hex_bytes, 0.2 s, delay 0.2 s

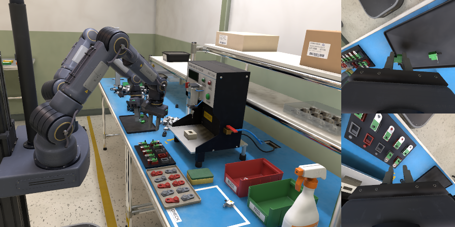R -57 503 1207, -5 99 14, -90 -10 42, 26. L -159 557 1432, 12 94 -31, 16 29 94, 21. Base. Camera 622, 2 34 94, 100 -5 0

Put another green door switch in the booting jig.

78E8628207C9709336C346716948D6914615C39FFF800800800
